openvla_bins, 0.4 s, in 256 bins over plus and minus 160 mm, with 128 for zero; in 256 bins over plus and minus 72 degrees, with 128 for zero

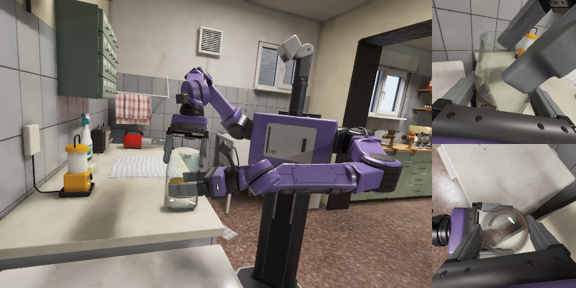R -83 42 566, -10 92 -39, -99 -10 1, 81. L -92 103 578, -97 10 20, 18 -16 97, 94. Camera 373, 9 -98 -17

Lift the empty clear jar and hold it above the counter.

128 128 128 128 128 128 190 128 128 129 128 128 128 255
